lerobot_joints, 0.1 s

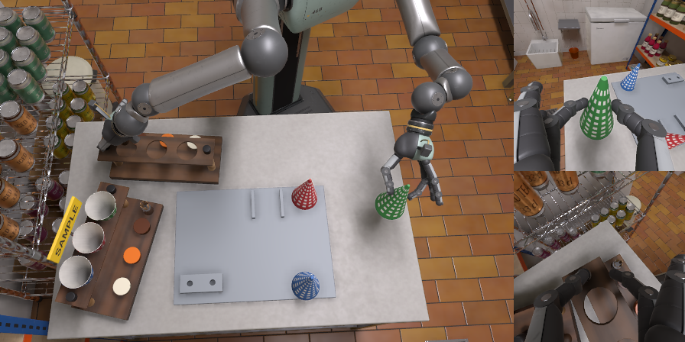R joints 121 16 99 104 26 32 5, 159 -746 183, -48 -32 -82, -54 84 -1, 31, tips 0 -26 146, 23 101 130, 0 23 147, -23 102 129. L joints 62 -5 -30 78 -63 -53 158, 710 -166 263, 61 -58 -54, -69 -73 1, 32, tips 0 26 145, 23 -87 141, 0 -24 147, -23 -86 140. Torso joints 710. Base. Camera 849 -661 1255, -34 19 -92, 49 87 1
{"right_j1.pos": 120.7, "right_j2.pos": 16.4, "right_j3.pos": 98.8, "right_j4.pos": 104.5, "right_j5.pos": 26.1, "right_j6.pos": 32.2, "right_j7.pos": 4.9, "right_grip.pos": 25, "right_thumb_x.pos": 0.0, "right_thumb_y.pos": -26.2, "right_thumb_z.pos": 146.4, "right_index_x.pos": 23.0, "right_index_y.pos": 101.5, "right_index_z.pos": 130.2, "right_middle_x.pos": 0.0, "right_middle_y.pos": 22.6, "right_middle_z.pos": 146.8, "right_ring_x.pos": -23.0, "right_ring_y.pos": 102.3, "right_ring_z.pos": 129.2, "left_j1.pos": 61.9, "left_j2.pos": -5.0, "left_j3.pos": -30.1, "left_j4.pos": 77.8, "left_j5.pos": -62.9, "left_j6.pos": -53.3, "left_j7.pos": 157.6, "left_grip.pos": 25, "left_thumb_x.pos": 0.0, "left_thumb_y.pos": 26.1, "left_thumb_z.pos": 145.2, "left_index_x.pos": 23.0, "left_index_y.pos": -86.8, "left_index_z.pos": 140.8, "left_middle_x.pos": 0.0, "left_middle_y.pos": -23.6, "left_middle_z.pos": 146.6, "left_ring_x.pos": -23.0, "left_ring_y.pos": -86.5, "left_ring_z.pos": 140.2, "t1.pos": 709.9, "forward.pos": 0.0, "left.pos": 0.0, "turn_left.pos": 0.0}

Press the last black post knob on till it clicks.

{"right_j1.pos": 121.0, "right_j2.pos": 16.4, "right_j3.pos": 98.3, "right_j4.pos": 104.2, "right_j5.pos": 26.6, "right_j6.pos": 33.1, "right_j7.pos": 4.4, "right_grip.pos": 26, "right_thumb_x.pos": 0.0, "right_thumb_y.pos": -27.2, "right_thumb_z.pos": 146.7, "right_index_x.pos": 23.0, "right_index_y.pos": 102.6, "right_index_z.pos": 129.0, "right_middle_x.pos": 0.0, "right_middle_y.pos": 22.2, "right_middle_z.pos": 146.7, "right_ring_x.pos": -23.0, "right_ring_y.pos": 102.4, "right_ring_z.pos": 129.1, "left_j1.pos": 61.9, "left_j2.pos": -4.9, "left_j3.pos": -30.1, "left_j4.pos": 77.9, "left_j5.pos": -63.0, "left_j6.pos": -53.3, "left_j7.pos": 157.6, "left_grip.pos": 14, "left_thumb_x.pos": 0.0, "left_thumb_y.pos": 21.0, "left_thumb_z.pos": 143.7, "left_index_x.pos": 23.0, "left_index_y.pos": -86.8, "left_index_z.pos": 140.8, "left_middle_x.pos": 0.0, "left_middle_y.pos": -16.1, "left_middle_z.pos": 144.7, "left_ring_x.pos": -23.0, "left_ring_y.pos": -87.2, "left_ring_z.pos": 140.3, "t1.pos": 709.8, "forward.pos": 0.0, "left.pos": 0.0, "turn_left.pos": 0.0}
